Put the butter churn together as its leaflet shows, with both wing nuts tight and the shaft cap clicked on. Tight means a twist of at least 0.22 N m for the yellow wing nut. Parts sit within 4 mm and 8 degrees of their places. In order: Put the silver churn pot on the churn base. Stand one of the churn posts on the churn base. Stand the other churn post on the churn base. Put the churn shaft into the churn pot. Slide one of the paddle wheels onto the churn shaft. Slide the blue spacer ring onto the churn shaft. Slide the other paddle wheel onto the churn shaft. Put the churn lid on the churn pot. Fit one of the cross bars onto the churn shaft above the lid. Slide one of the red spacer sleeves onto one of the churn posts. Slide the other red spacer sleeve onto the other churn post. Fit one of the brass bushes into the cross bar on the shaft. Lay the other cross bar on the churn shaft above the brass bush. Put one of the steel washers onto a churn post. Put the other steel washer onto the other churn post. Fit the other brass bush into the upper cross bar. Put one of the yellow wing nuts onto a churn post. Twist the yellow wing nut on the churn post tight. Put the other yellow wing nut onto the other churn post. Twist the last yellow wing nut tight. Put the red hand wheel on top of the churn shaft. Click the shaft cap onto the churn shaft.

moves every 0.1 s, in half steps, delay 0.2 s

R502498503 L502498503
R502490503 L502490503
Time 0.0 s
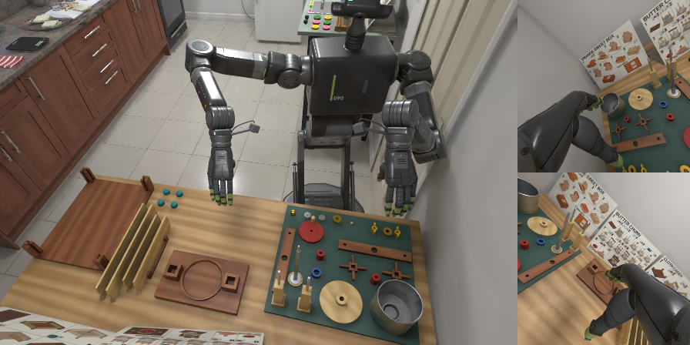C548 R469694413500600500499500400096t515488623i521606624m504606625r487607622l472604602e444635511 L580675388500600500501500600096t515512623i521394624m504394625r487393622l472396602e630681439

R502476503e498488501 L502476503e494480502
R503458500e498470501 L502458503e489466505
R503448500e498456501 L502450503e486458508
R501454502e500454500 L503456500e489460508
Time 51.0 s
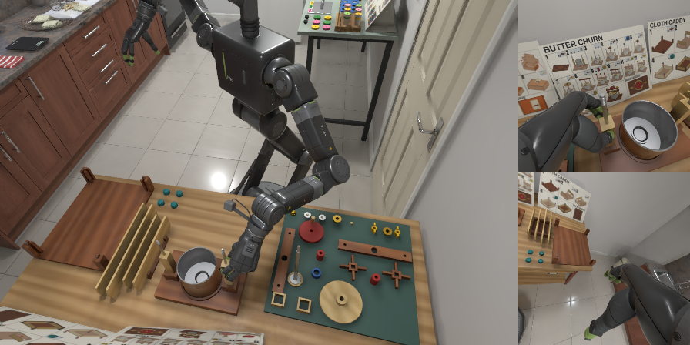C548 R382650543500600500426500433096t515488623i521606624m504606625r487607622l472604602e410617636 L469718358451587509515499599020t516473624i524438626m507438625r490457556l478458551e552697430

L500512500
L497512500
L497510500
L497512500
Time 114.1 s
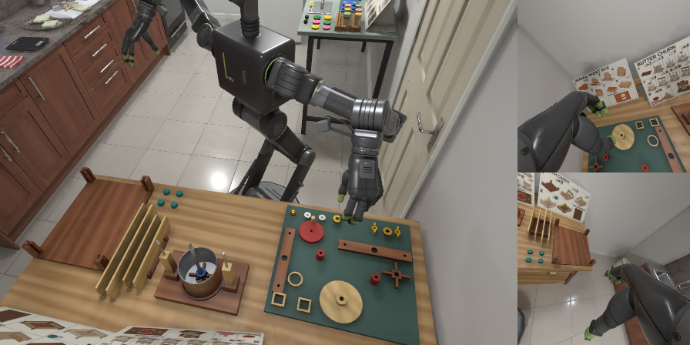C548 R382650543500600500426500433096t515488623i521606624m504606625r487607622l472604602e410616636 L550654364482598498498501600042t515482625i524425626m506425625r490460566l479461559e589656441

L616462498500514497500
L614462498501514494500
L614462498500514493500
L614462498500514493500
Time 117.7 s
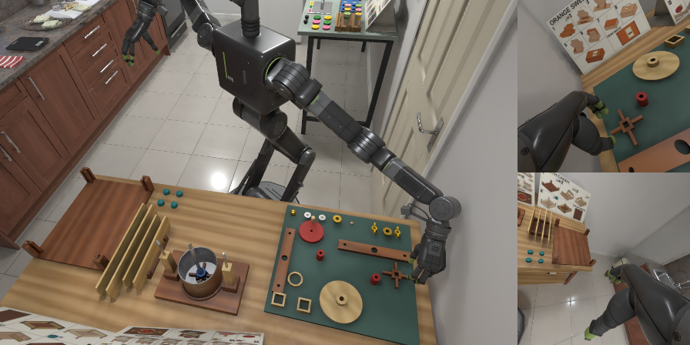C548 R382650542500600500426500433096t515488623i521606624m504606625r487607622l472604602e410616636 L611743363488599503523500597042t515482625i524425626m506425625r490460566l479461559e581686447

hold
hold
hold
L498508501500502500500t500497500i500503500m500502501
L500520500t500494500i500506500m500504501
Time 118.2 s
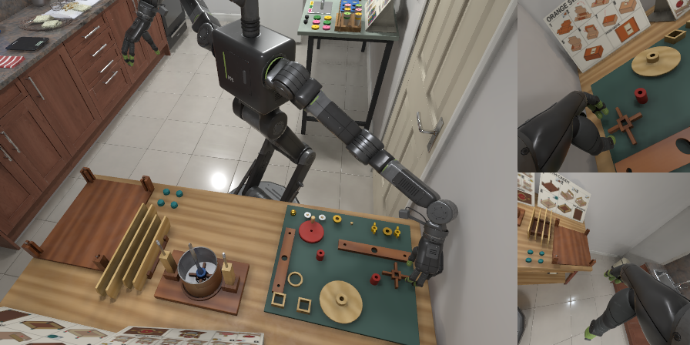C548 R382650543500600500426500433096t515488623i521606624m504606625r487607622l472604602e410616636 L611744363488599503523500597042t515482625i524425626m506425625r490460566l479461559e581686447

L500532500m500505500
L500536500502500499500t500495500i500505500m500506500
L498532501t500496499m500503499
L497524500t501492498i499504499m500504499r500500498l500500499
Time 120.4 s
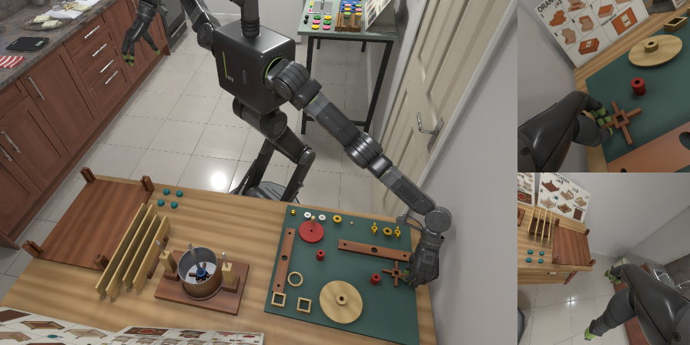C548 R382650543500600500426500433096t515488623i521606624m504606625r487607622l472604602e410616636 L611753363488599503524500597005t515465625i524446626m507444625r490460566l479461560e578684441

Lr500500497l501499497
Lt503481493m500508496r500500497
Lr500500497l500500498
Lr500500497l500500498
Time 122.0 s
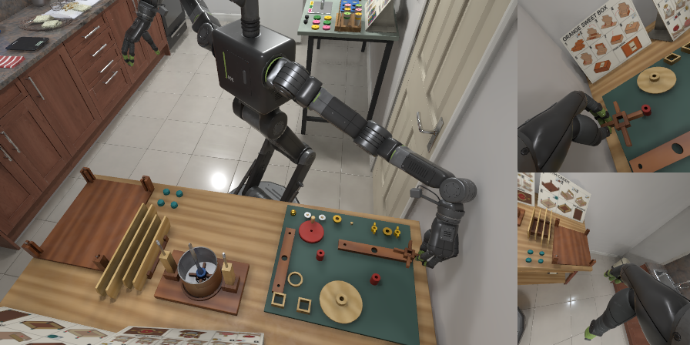C548 R382650542500600500426500433096t515488623i521606624m504606625r487607622l472604602e410616636 L611713363488599503524500597003t514463625i524446626m507444625r490458556l478458551e588677450

L496376501e507448478
L497374500e501444470
L496374498
L497374500
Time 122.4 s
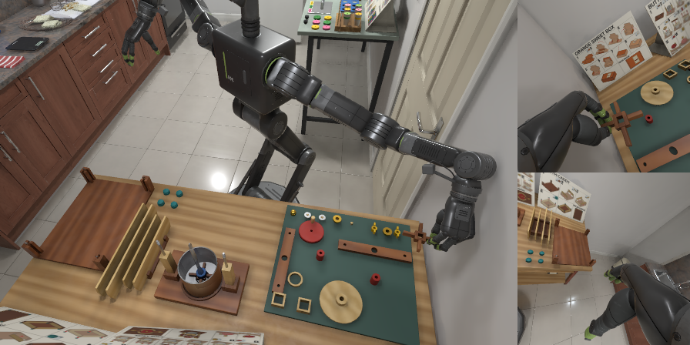C548 R382650543500600500426500433096t515488623i521606624m504606625r487607622l472604602e410616636 L611689364488599503524500597003t514463625i524447626m507444625r490458556l478458551e590667446

L497378500
L496394501
L494410499
L497420500e467450450
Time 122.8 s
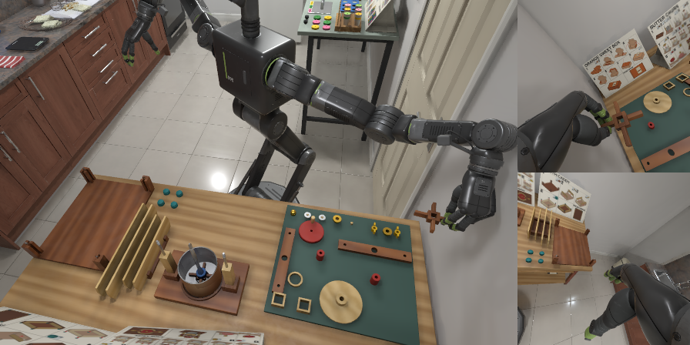C548 R382650543500600500426500433096t515488623i521606624m504606625r487607622l472604602e410616636 L611665363488599503524500597003t514463625i524446626m507444625r490458556l478458551e588653439

L497436500e456454448
L497454500e455462454
L499468498500500497500e454464456
L497472500e450458454
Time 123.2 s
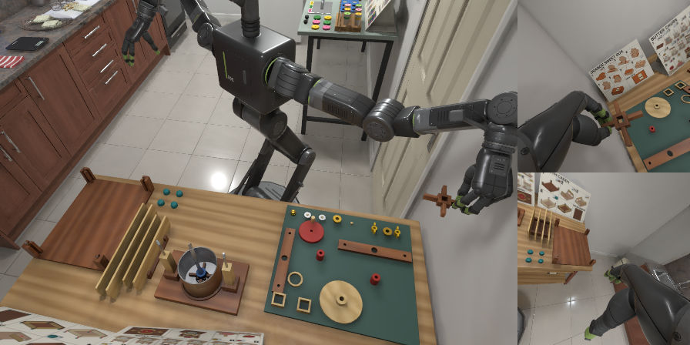C548 R382650543500600500426500433096t515488623i521606624m504606625r487607622l472604602e410616636 L611650363488599503524500597003t514463625i524447626m507444625r490458556l478458551e580644429

L493470500502500499500e453448465
L491468501e466446480
L497466502e481444494
L500466503
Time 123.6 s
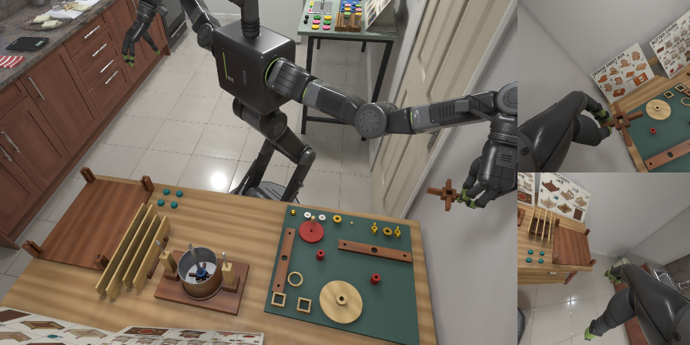C548 R383650542500600500426500433096t515488623i521606624m504606625r487607622l472604602e410616636 L611645363487599503524500597003t514463625i524447626m507444625r490458556l478458551e572635423

L498464501
L496464501
L496464501
L498466501500500500500e502446528
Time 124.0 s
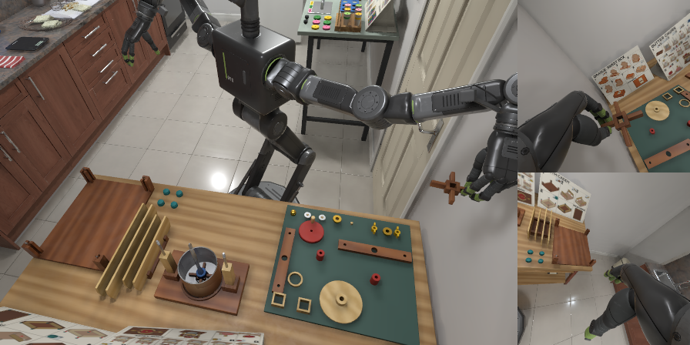C548 R382650543500600500426500433096t515488623i521606624m504606625r487607622l472604602e410616636 L611639363488599503524500597003t514463625i524447626m507444625r490458556l478458551e571625424

L497466502e502442530
L493474500499500498500e499460520
L493486500
hold
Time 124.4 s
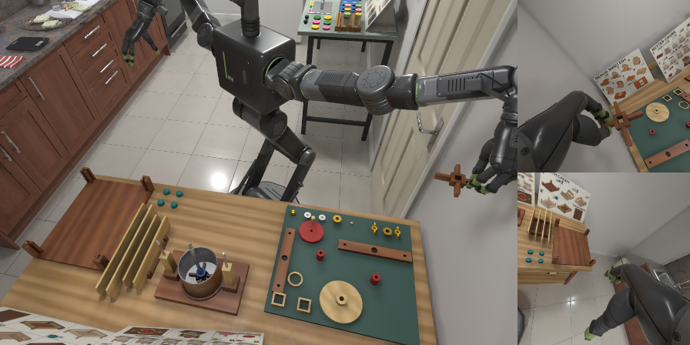C548 R382650543500600500426500433096t515488623i521606624m504606625r487607622l472604602e410616636 L611632364487599503524500597003t514463625i524447626m507444625r490458556l478458551e571615429

hold
L496498501t504481493r500499500
L487500499500498500500
L478502501500496500500
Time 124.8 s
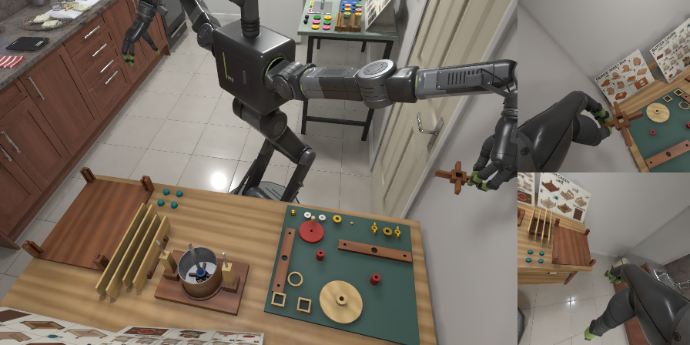C548 R383650542500600500426500433096t515488623i521606624m504606625r487607622l472604602e410616636 L611632363488599503523500597003t514463625i524446626m507444625r490458556l478458551e571614429

L472506502502494499500
L471506504500494500500
L466508504500492500500
L461508503500490500500
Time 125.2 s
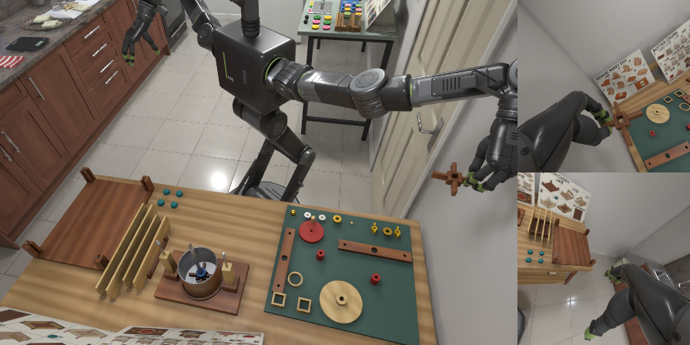C548 R382650542500600500426500433096t515488623i521606624m504606625r487607622l472604602e410616636 L608633364488599503520500598003t515463625i524446626m507444625r490457556l478458551e563620420

L455510502500488500500e438534461
L451512503500488500500e435520463
L449514504502488499500e428514468
L432518504502484499500e405516467
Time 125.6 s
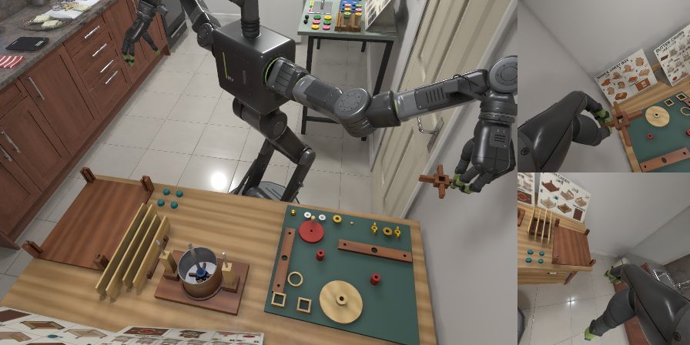C548 R383650543500600500426500433096t515488623i521606624m504606625r487607622l472604602e410616636 L600635364488599501512501599003t515463625i524446626m507444625r490457556l478458551e551627412

L405526504502476499500e374528464
L381534506503470500500e356542470
L375536507503468500500e360554482
L375534507502468499500
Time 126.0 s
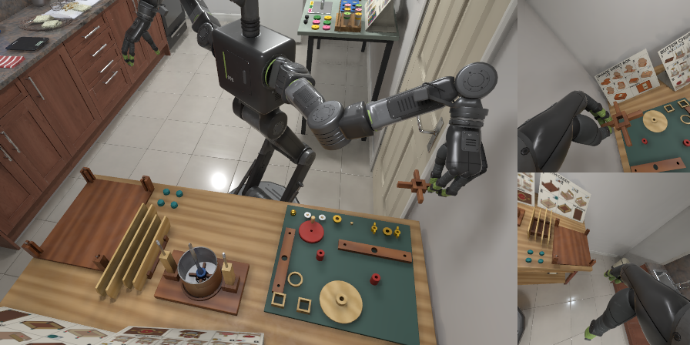C548 R383650543500600500426500433096t515488623i521606624m504606625r487607622l472604602e410617636 L586640365488599499500501600003t515463625i524446626m507444625r490457556l478458551e529632405

L378534508502468499500
L380536507502468499500
L383536507501468502500
L381534506501468502500
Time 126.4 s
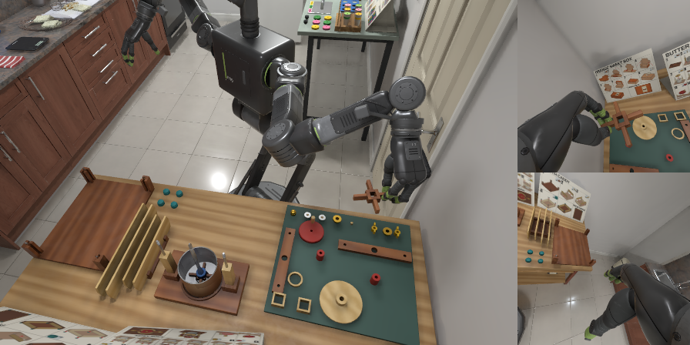C548 R382650543500600500426500433096t515488623i521606624m504606625r487607622l472604602e410617636 L563647366489599497478500598003t515463625i524446626m507444625r490457556l478458551e502645406

L380534507500468500500
L378534508502468499500
L380536507502468499500
L381536506503468500500
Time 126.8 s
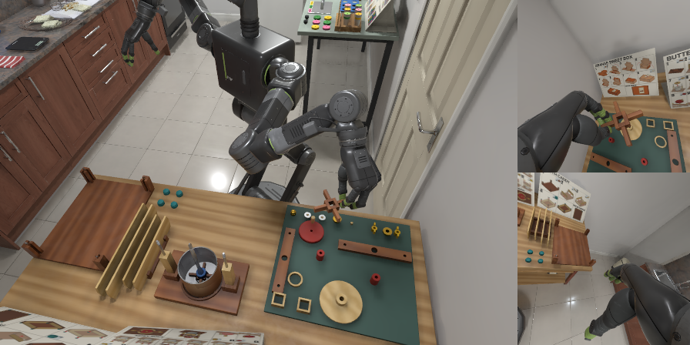C548 R382650543500600500426500433096t515488623i521606624m504606625r487607622l472604602e410617636 L540655367489599494457501590003t515463625i524446626m507444625r490457556l478458551e481658415

L381536506501468502500
L383536507500468500500e442554573
L381536506500468500500e469572564
L381538506500468500500e498576546
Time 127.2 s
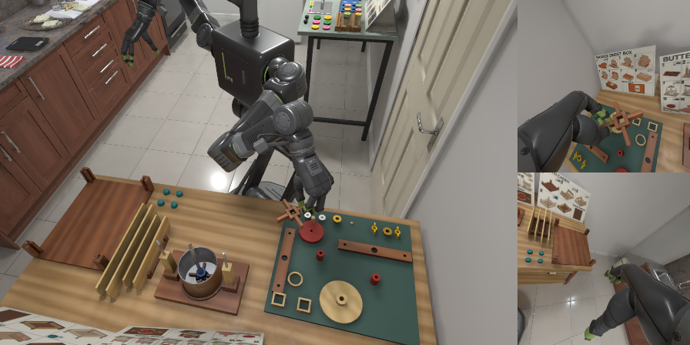C548 R382650543500600500426500433096t515488623i521606624m504606625r487607622l472604602e410617636 L516662369491599493439500579003t515463625i524446626m507444625r490457556l478458551e466670430

L385538503501468502500e514570530
L385538503501470502500e517554520
L386538505501468502500e510534515
L384538506501468502500
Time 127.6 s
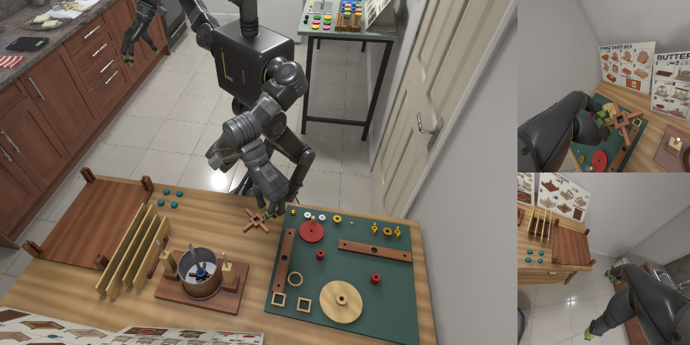C548 R382650543500600500426500433096t515488623i521606624m504606625r487607622l472604602e410617636 L493669370493599491423501564003t515463625i524446626m507444625r490457556l478458551e467684437

L381538506501468502500
L381536506501468502500e452470536
L384536506500468503500e450458533
L393534505500470503500e456454528
